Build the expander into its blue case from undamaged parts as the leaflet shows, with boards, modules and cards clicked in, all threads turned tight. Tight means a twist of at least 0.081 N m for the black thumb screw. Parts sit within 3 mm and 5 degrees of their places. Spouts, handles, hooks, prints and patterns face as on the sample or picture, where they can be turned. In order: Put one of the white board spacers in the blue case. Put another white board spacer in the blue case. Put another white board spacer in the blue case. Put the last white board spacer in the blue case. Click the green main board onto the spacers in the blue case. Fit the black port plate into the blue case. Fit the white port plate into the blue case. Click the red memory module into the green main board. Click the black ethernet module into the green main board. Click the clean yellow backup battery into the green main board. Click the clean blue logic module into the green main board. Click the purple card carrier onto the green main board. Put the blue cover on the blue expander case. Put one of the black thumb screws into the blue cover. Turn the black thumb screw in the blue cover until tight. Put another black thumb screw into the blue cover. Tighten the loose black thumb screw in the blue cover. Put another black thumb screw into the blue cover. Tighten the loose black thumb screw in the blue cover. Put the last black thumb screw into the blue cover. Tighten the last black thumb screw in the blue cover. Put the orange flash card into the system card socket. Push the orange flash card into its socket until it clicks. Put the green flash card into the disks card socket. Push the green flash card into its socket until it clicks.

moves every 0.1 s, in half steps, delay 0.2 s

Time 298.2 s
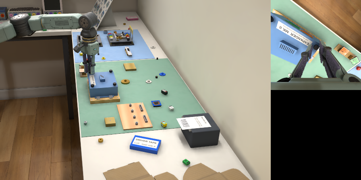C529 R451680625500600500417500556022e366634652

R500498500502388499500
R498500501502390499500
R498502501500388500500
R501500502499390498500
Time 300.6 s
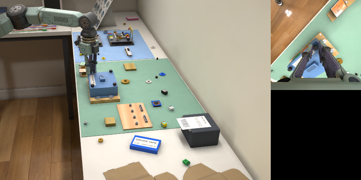C529 R450680624499600499553501585015e364623649

R500500503500610500500
R500500503500614500500
R501500504500612500500
R501500504500610500500
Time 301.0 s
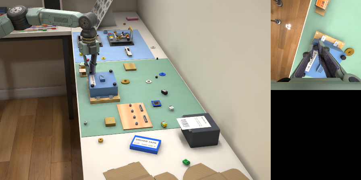C529 R450680624499600500594501535014e364625650

R501500504500614500500
R501500504500612500500
R502500503500610500500
R504500505500610500500
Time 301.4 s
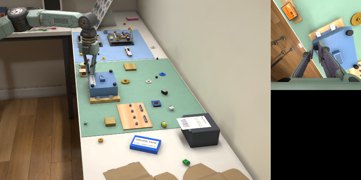C529 R450680624499600500589501454014e364628651

R504500505500612500500
R504500505499614498500
R504500505499610498500
R505500504499612498500
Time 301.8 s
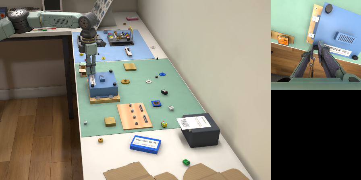C529 R450680625499600500516500401014e365630651

R504500502500614497500
R504500502500612497500
R504500502500612500500
R504500502500610500500
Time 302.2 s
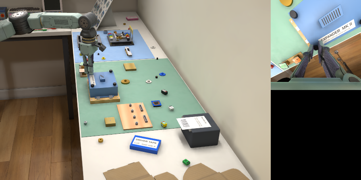C529 R450680625500600500445500416014e365631652

R504500502499610498500
R503500500499614498500
R503500500500612500500
R503500500500612500500
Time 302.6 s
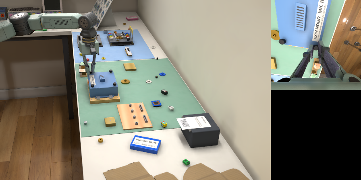C529 R450680625500600500401500483014e365633652

R503500500500610500500
R503500500500612500500
R503500500500612500500
R501500502500614500500
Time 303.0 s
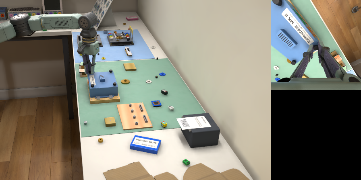C529 R450680624500600500428500569014e365634652

R501500502500610500500
R501500502500602500500
R501500502500566500500
hold
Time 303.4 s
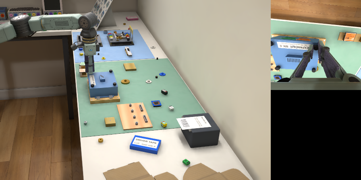C529 R450680624500600500502500600014e366635652

hold
hold
R500500500
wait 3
R501500502500496500510
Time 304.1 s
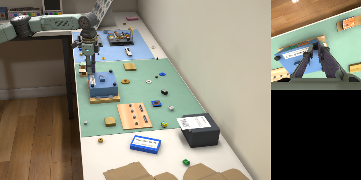C529 R450680624500600500512500599014e366635652

R501500502500486500508
R503500500500450500500
R503500500499410498500
R503500500499392498500
R503500500500388500500
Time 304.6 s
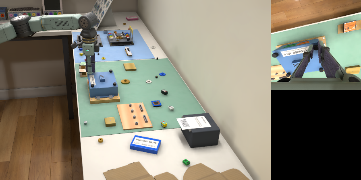C529 R450680624500600500486500599014e366635652

R501498502500390500500
R501498502500390500500
R500500503500390500500
R500502500500390500500
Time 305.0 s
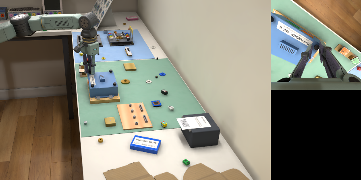C529 R451680625500600500417501556022e365633652

R500500500500390500500
R500498500500390500500
R500500500500388500500
R498500501500388500500
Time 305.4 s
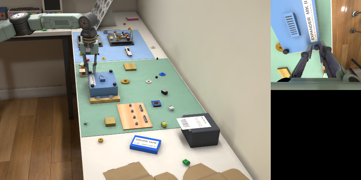C529 R451680625500600500406500467022e365632651

R498500501500392500500
R498500501500390500500
R500500500500386500500
R500500500500388500500
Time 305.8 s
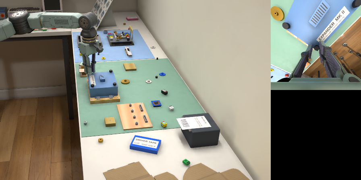C529 R450680625500600500452500412022e365630651

R500500500500390500500
R498500501500388500500
R500500500500390500500
R500500500500390500500
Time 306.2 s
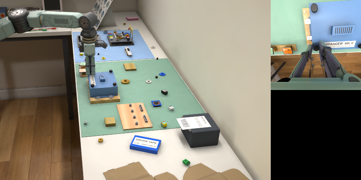C529 R450680625500600500533500406022e364628651

R499500498500390500500
R499500498500390500500
R499500498500390500500
R500498500500390500500
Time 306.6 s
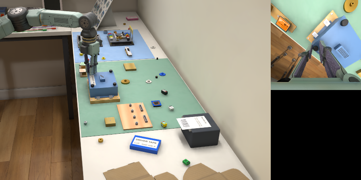C529 R450680625500600500592500461022e364625650

R500500500500388500500e500494497
R502500499500388500500
R502500499500388500500
R500498500500396500487
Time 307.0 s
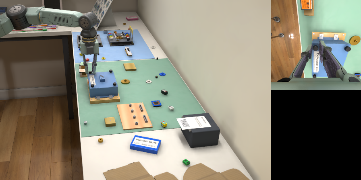C529 R450680625500600500586500551022e364623649

R499500498500438500500
R499500498500490500500
R500500500500548500500
R501500502500590500500
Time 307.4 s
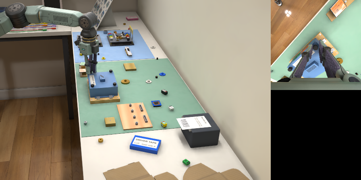C529 R450680624500600500554501584015e363621649

R501500502500608500500
R502500503500614500500
R502500503500612500500
R502500503500614500500
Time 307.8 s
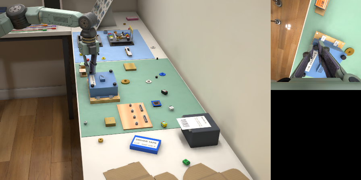C529 R450680624499600500593501536014e364624650

R502500503500614500500
R502500503500612500500
R504500505500612500500
R504500505500612500500
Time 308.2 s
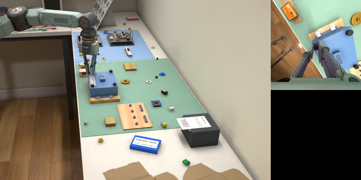C529 R450680624499600500589501454014e364626650

R504500505500612500500
R505500504499612498500
R505500504499612498500
R505500504500612497500
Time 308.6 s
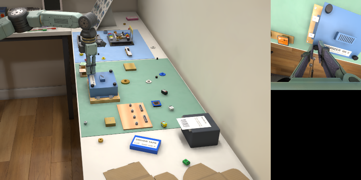C529 R450680624499600500526501403014e365629651

R505500504500614497500
R504500502499612498500
R506500501499612498500
R506500501499614498500
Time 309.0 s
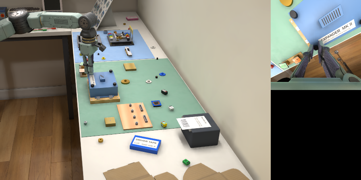C529 R450680625500600500446500416014e365631651

R506500501499614498500
R504500502499612498500
R504500502499612498500
R503500500499614498500
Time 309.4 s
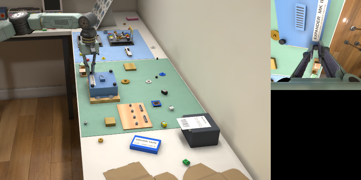C529 R450680625500600500400500494014e365632652

R503500500499614498500
R503500500500612500500
R503500500500610500500
R503500500499612498500
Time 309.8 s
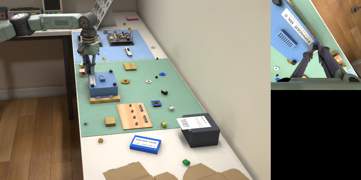C529 R450680624500600499422500562014e365634652

R503500500499612498500
R501500502499604498500
R501500502499566498500
hold
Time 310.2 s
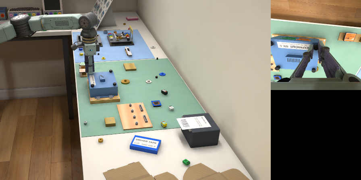C529 R450680624499600499502501600014e366635652

hold
hold
R503500500500498500510
R503500500500488500508
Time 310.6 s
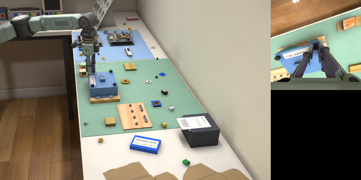C529 R450680624499600499512501599014e366635652

R503500500502452499500
R503500500502414499500
R501500502499398498500
R501500502499394498500
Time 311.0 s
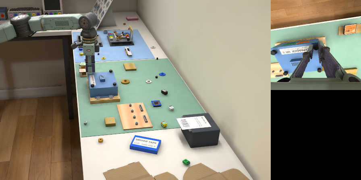C529 R450680624500600500477500597020e366634651

R501500502500394500500
R500500500500394500500
R500500500500394500500
R501500502500396500500
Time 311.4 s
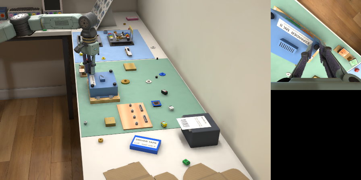C529 R451680624500600500414501551022e365633652

R501500502500394500500
R498500501500392500500
R498500501500394500500e497500502
R500500500500396500500
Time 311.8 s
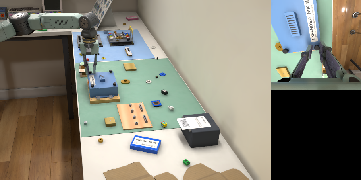C529 R451680625500600500403500474022e365631651

R500500500500396500500
R500500500500394500500
R498500501500394500500
R498500501500394500500
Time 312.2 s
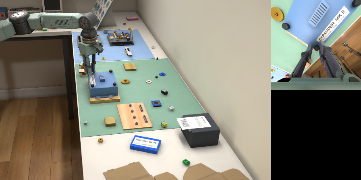C529 R451680625500600500450500414022e365631651

R498500501500394500500
R500498500500394500500
R500500500500394500500
R499500498500396500500
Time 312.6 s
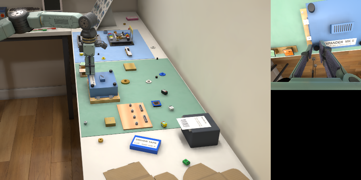C529 R450680625500600500527500404022e364629651

R500500500500394500500
R500500500500402500487
R499500498500444500500
R500500500500492500500
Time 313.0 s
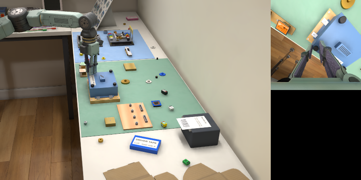C529 R450680625500600500586500449021e364627650

R500500500500548500500
R501500502500588500500
R501500502500604500500
R501500502500608500500
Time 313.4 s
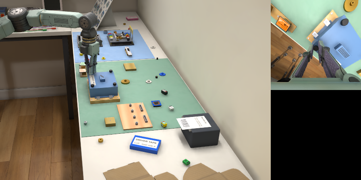C529 R450680625500600500569500428014e364627651

R501500502500610500500
R501500502500606500500
R501500502500608500500
R502500503500610500500
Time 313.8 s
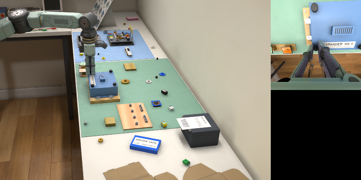C529 R450680624500600501496501400014e365629651

R502500503500608500500
R502500503500608500500
R502500503500610500500
R504500505500608500500
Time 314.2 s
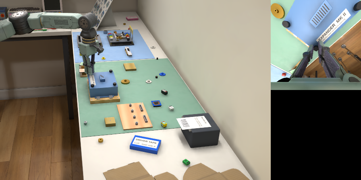C529 R450680624500600500423501436014e365631651

R504500505500610500500
R504500505500610500500
R504500505500608500500
R505500504502610499500
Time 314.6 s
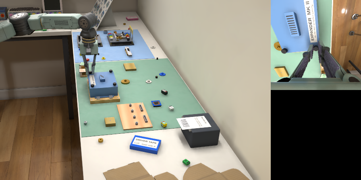C529 R450680624500600500401500512014e365633652

R505500504500610497500
R505500504500606497500
R505500504500606497500
R505500504500602497500
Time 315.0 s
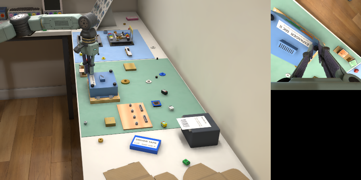C529 R450680624499600499441500580014e365634652

R507500502500564497500
hold
hold
R506500501499500498500
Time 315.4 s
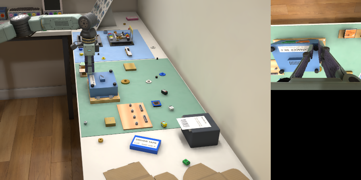C529 R450680624499600500486500599014e366635652

hold
hold
R500500500500500500500
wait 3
R503500500499494498510
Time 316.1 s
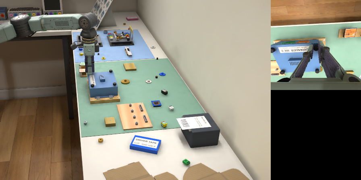C529 R450680624499600500487500599014e366635652

R506500501500484497508
R506500501500456497500
R503500500500428500500
R500498500500412500500
R502500499500410500500
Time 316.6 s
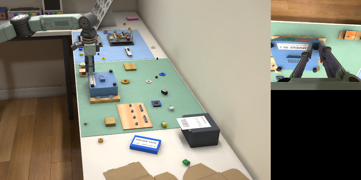C529 R450680625500600500457500590022e366634652

R500500500500410500500
R500500500500410500500
R501500502500410500500
R501500502500410500500
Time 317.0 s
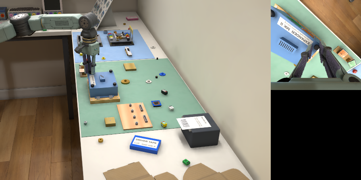C529 R451680624500600500414500551022e365633651

R500500500500412500500
R500500500500418500486
R500500500500450500500
R500500500500494500500
